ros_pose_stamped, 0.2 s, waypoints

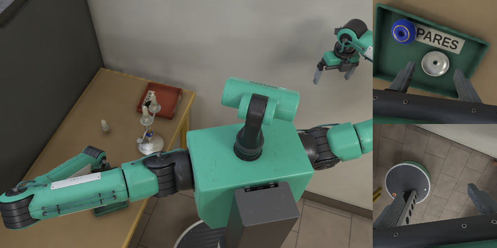R 354 -415 1231, 0 0 -100, 0 -100 0, 110. L 285 484 851, 0 -1 -100, 96 30 0, 68. Base. Camera -460 257 2207, 58 -9 -81, -17 -98 -1
right_pose: {position: {x: 0.3538, y: -0.4149, z: 1.2314}, orientation: {x: -1.000, y: 0.000, z: 0.001, w: 0.000}}
right_gripper: {position: 0.1100}
left_pose: {position: {x: 0.2852, y: 0.4844, z: 0.8508}, orientation: {x: 0.593, y: 0.805, z: -0.001, w: 0.003}}
left_gripper: {position: 0.0677}
base: {forward: 0.0000, left: 0.0000, turn_left: 0.000}

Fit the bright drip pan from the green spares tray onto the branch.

right_pose: {position: {x: 0.3537, y: -0.4150, z: 1.2314}, orientation: {x: -1.000, y: 0.000, z: 0.000, w: 0.000}}
left_pose: {position: {x: 0.2857, y: 0.4836, z: 0.8422}, orientation: {x: 0.593, y: 0.805, z: -0.002, w: 0.004}}
base: {forward: -0.0001, left: 0.0000, turn_left: 0.000}
